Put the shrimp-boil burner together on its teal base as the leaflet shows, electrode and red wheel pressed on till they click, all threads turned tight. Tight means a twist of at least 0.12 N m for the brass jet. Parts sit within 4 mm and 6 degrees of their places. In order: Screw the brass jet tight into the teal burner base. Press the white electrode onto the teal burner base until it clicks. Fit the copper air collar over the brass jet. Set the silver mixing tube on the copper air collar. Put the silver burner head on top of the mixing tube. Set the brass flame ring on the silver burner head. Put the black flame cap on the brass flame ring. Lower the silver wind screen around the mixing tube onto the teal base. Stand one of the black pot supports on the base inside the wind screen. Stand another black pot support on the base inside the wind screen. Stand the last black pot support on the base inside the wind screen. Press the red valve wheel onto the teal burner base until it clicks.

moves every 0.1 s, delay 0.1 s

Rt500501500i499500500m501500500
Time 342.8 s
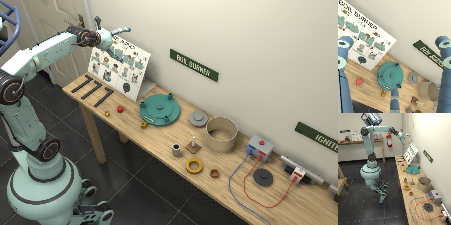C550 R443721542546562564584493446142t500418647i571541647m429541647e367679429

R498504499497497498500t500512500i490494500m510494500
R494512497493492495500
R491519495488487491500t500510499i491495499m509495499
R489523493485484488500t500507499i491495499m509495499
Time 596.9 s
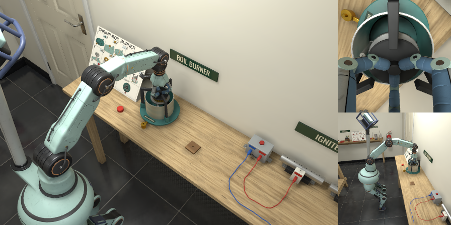C550 R491796533499600500560500580016t500483632i514508632m486507632e432713471

R499499499
R499500499
R499501500
R500501500
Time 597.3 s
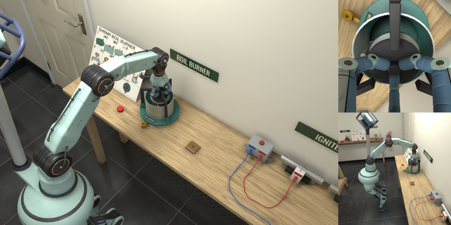C550 R490797532499600500560500580016t500483632i514508632m486507632e432713471

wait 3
Rt500506496i491495494m509495494
Rt500500501i499500500m501500500
Rt500498500i502501500m498501500
Rt500496500i503502500m497502500
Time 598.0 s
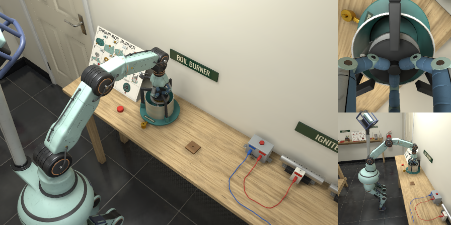C550 R490797532499600500560500580019t500482632i515509633m485508633e432713471

Rt500496499i503502499m497502499
Rt500498500
Rt500499500i502501500m498501500
hold
Rm499501501
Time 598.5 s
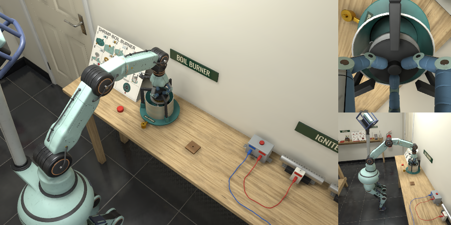C550 R490797532499600500560500580027t500478632i519511632m481511633e432713471

Rt500500501
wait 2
R500493500t500489500i509506501m491506500
R499484499
R492474496t500492500
R484470493499499500500
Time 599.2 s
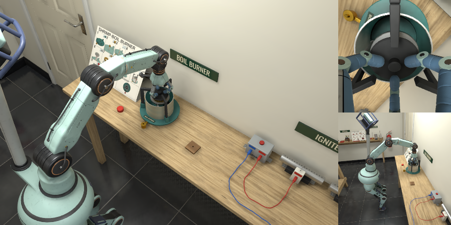C550 R490792532499600500560500580045t500469633i526515633m474515633e430710470

R470478487499498500500
R459490482500498500500
R454497480500497500500
R453500481500497500500
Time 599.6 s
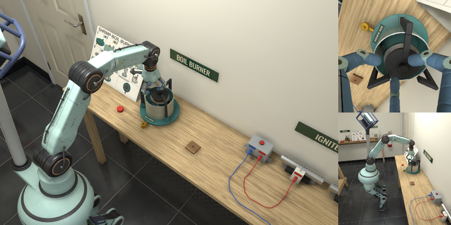C550 R476784526500600500558500581048t500468633i528516633m472516633e419697461

R451505486500497501500
R451509491499497501500
R451515496499498501500
R454520502500498501500
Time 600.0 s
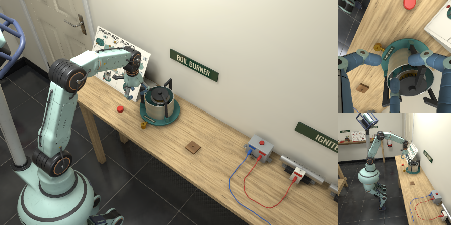C550 R455787520500600500554500584048t500468633i528516633m472516633e408689454

R460526510500497501500
R465530518500497501500
R474534525500497501500
R482535528
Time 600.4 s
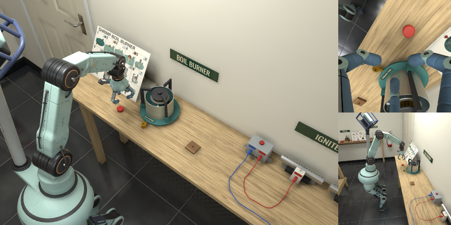C550 R438799525500600500551501586048t500468633i528516633m472516633e406692460

R489532523500498500500
R494527515
R497519507
R499513502
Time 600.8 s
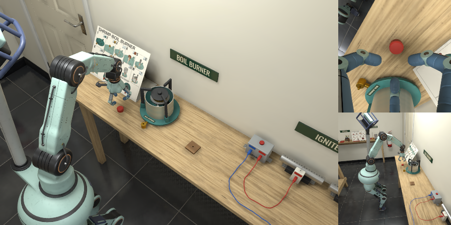C550 R434812534500600499549501587048t500468633i528516633m472516633e408698469

R500507500
hold
hold
R500505500
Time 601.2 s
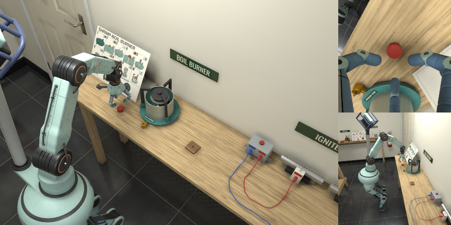C550 R433815534500600499549501587048t500468633i528516633m472516633e408698470

R501513500
R501523500
R501529500
R501529500
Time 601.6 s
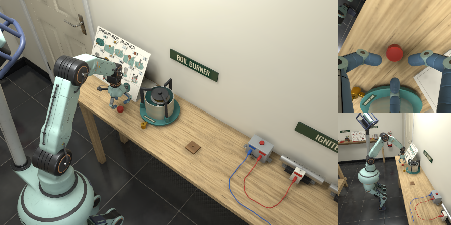C550 R434822534500600499549501587048t500468633i528516633m472516633e410702474

R501526499
R500518499
R500510500
R500505500
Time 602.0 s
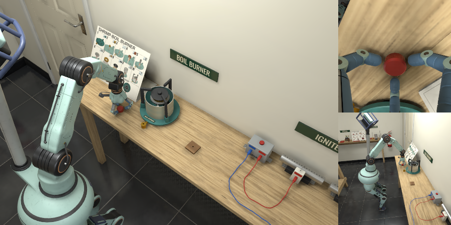C550 R434831534500600499549501587048t500468633i528516633m472516633e412706478

hold
hold
hold
Rt500505500i496497500m504497500
hold
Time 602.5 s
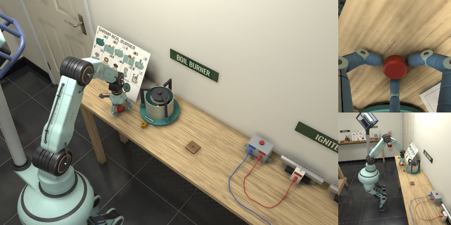C550 R434832534500600500549501587047t500469633i527516633m473516633e412706478

Ri496497500m504497500
Rt500506500i495497500m505497500
Rt500506500i495497500m505497500
Ri495497500m505497500
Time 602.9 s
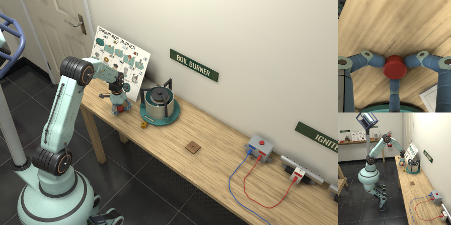C550 R434832534500600500549501587034t500476633i522513633m478513633e412706478

Rt500503497i493496496m507496496
Rt500513491i481489485m519489486
Rt500521484i471483473m528484473
Rt500523483i470483471m530483471
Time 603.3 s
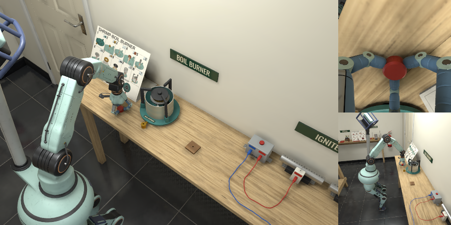C550 R434832534500600500549501587031t500477632i520512632m479511632e412706478

hold
Ri471482473
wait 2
R500491500501500500500
R501481498
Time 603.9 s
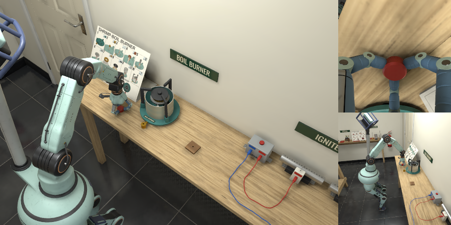C550 R434831534500600500549500587031t500477632i520513632m479511632e412705477

R509470491502499499500
R518465483503498498500
R527464475503498498500
R533469470501499498500
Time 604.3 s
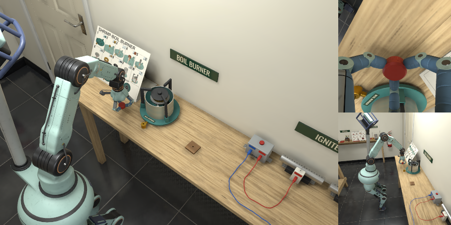C550 R441817527502600504547496588031t500477632i520513632m479511632e411697466

R538477467500500498500
R540485465499501499500
R540497464497501500500
R539507466496501501500
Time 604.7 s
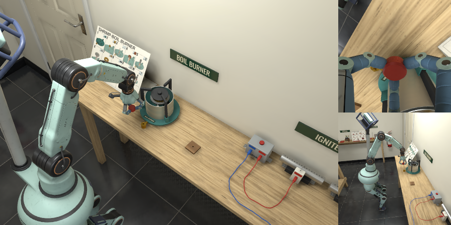C550 R458810512503600503547496588031t500477632i520513632m479511632e414693457

R530517474495501502500i472481472m531484471
R521523482495501502500
R511520491497501501500
R504514497
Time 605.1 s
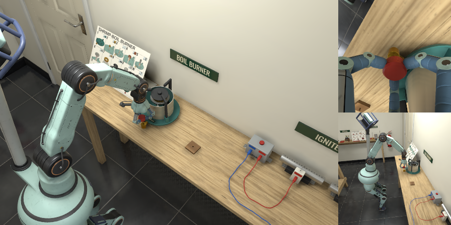C550 R468818504499600498549502587031t500477632i520513632m479511632e421697459

R500507500
R499503500
hold
hold
hold
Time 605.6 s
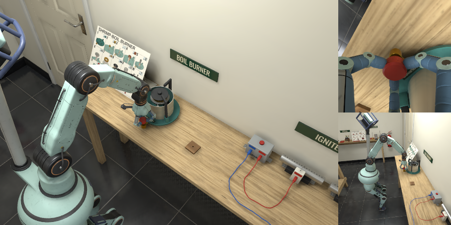C550 R468820504500600497549502587031t500477632i520513632m479511632e422698460

R500502501499500500500
R500504501
R500506501499500500500
R500506500
R500505500
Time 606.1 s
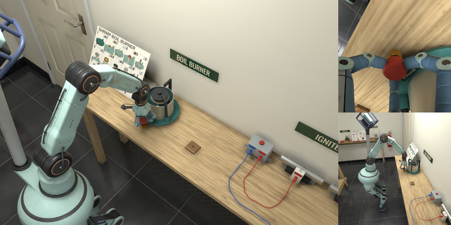C550 R468822504500600496549504587031t500477632i520513632m479511632e423699461

R500505500
R500505500
R500500500i472480472m531485471
hold
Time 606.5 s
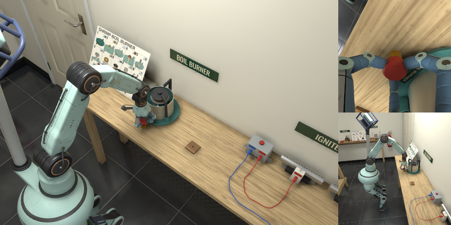C550 R468823504500600496549504587031t500477632i520513632m479511632e424700462

hold
hold
hold
hold
R500497500
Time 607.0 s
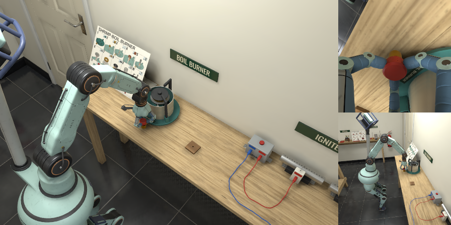C550 R468823504500600496549504587031t500477632i520513632m479512632e423700462

R500495500
R500496500
hold
hold
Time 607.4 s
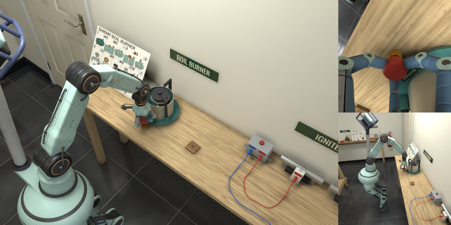C550 R468821504500600496549504587031t500477632i520513632m479512632e423699461

hold
R500502500
R500504499501500500500
R500505499
R500505500i473479473
R500505500
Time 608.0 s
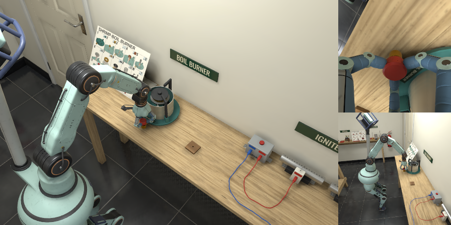C550 R468823504500600497549503587031t500477632i520513632m479512632e424700461

R500505500
R500504500
R499503500
R499502500
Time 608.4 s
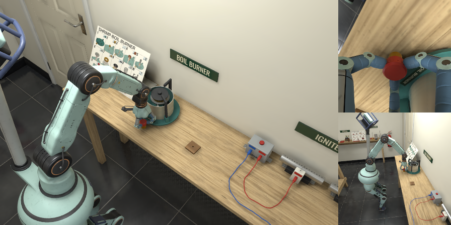C550 R468825504500600497549503587031t500477632i520512632m479512632e424701462

hold
hold
R500503500
R500505500
R499507500
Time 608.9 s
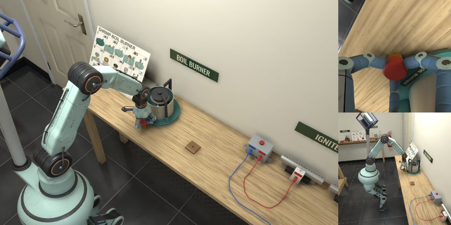C550 R468825504500600497549503587031t500477632i520512632m479512632e424701462

R499508500
R499510500i471482472m530483472
R499512500
hold
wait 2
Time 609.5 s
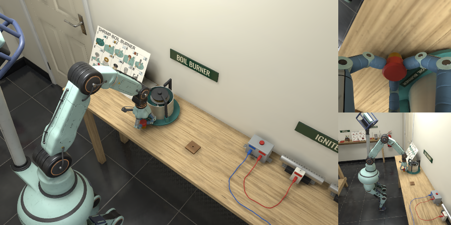C550 R468826504500600498549502587031t500476631i520512631m479511631e425701463

R499507499
R499504499
R499501499
R499498499
